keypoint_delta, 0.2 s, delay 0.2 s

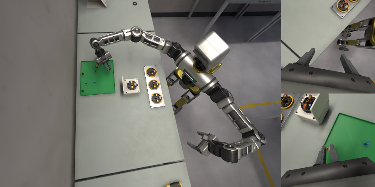R -150 883 519, 36 85 -39, -73 0 -69, 14. L 403 776 12, -27 91 32, 77 0 64, 84. Base. Camera 953, 10 93 34, 99 -10 0

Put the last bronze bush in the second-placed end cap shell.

R583472465515499546550500553 L500500500 B500500500
